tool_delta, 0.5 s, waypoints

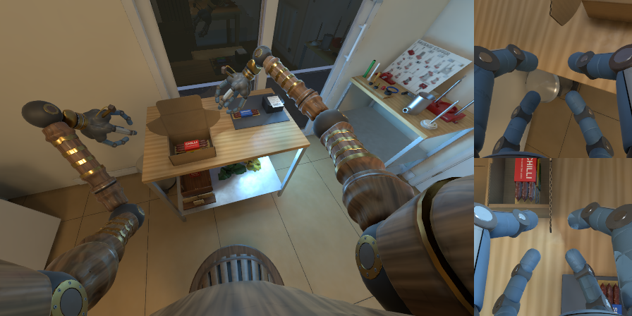R -68 533 723, -63 76 -18, 31 46 83, 56, tips 0 -38 179, 38 0 179, 0 37 179, -38 0 179. L -518 555 560, 26 79 55, 93 -6 -36, 56, tips 0 38 179, 38 0 179, 0 -38 179, -37 0 178. Base. Camera 756, 0 81 59, 100 0 0

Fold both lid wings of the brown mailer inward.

R500500500500500500501t500499500i500500500m500500500r499500500 L560529520443480500500i500500500m500500500r500500500 B500500500
